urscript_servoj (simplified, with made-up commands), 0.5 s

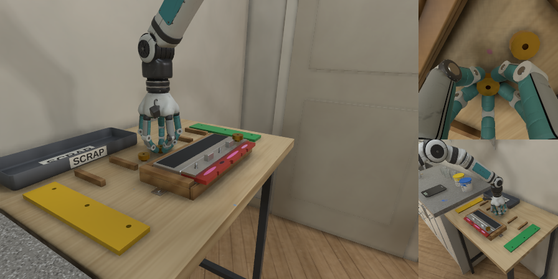R joints 28 73 63 0 44 9, 643 -308 19, 0 0 -100, 80 -60 0, 24, tips 0 -20 146, 19 -6 145, 13 16 146, -12 16 145, -19 -7 145. Torso joints 882. Base. Camera 396 293 258, 17 -93 -32, -98 -19 3
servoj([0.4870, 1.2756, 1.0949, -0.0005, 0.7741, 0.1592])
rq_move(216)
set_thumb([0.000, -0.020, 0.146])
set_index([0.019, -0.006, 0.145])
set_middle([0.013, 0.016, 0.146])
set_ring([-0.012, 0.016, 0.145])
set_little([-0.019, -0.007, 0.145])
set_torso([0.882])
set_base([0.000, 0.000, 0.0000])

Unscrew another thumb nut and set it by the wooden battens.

servoj([0.4863, 1.2755, 1.0978, -0.0003, 0.7688, 0.1561])
rq_move(194)
set_thumb([0.000, -0.028, 0.146])
set_index([0.027, -0.008, 0.145])
set_middle([0.018, 0.023, 0.146])
set_ring([-0.017, 0.022, 0.146])
set_little([-0.028, -0.009, 0.145])
